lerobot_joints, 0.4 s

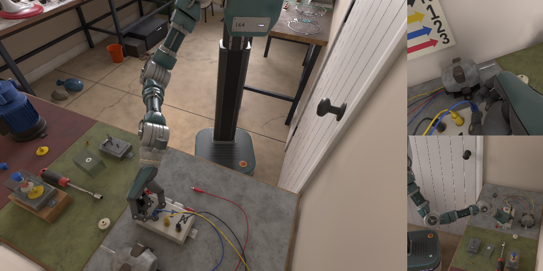R joints 28 31 -21 77 13 -41 93, 721 -280 54, 61 47 -64, 59 -81 -2, 1, tips 13 35 106, 19 56 109, 7 45 62, -11 43 55, -22 42 51. Torso joints 688. Base. Camera 970 -160 655, -67 1 -74, 0 100 2
{"j1.pos": 27.7, "j2.pos": 31.2, "j3.pos": -20.8, "j4.pos": 77.1, "j5.pos": 12.6, "j6.pos": -40.8, "j7.pos": 92.7, "grip.pos": 1, "thumb_x.pos": 13.3, "thumb_y.pos": 34.5, "thumb_z.pos": 106.4, "index_x.pos": 18.6, "index_y.pos": 56.1, "index_z.pos": 109.3, "middle_x.pos": 6.6, "middle_y.pos": 44.9, "middle_z.pos": 62.1, "ring_x.pos": -10.7, "ring_y.pos": 43.0, "ring_z.pos": 55.4, "little_x.pos": -22.2, "little_y.pos": 41.9, "little_z.pos": 50.7, "t1.pos": 688.0, "forward.pos": 0.0, "left.pos": 0.0, "turn_left.pos": 0.0}

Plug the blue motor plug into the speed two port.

{"j1.pos": 31.2, "j2.pos": 31.7, "j3.pos": -23.4, "j4.pos": 77.8, "j5.pos": 12.8, "j6.pos": -49.8, "j7.pos": 89.9, "grip.pos": 6, "thumb_x.pos": 13.4, "thumb_y.pos": 30.8, "thumb_z.pos": 107.2, "index_x.pos": 19.3, "index_y.pos": 58.3, "index_z.pos": 109.4, "middle_x.pos": 6.6, "middle_y.pos": 45.6, "middle_z.pos": 61.4, "ring_x.pos": -10.9, "ring_y.pos": 43.2, "ring_z.pos": 55.2, "little_x.pos": -22.2, "little_y.pos": 41.7, "little_z.pos": 50.9, "t1.pos": 688.1, "forward.pos": 0.0, "left.pos": 0.0, "turn_left.pos": 0.0}
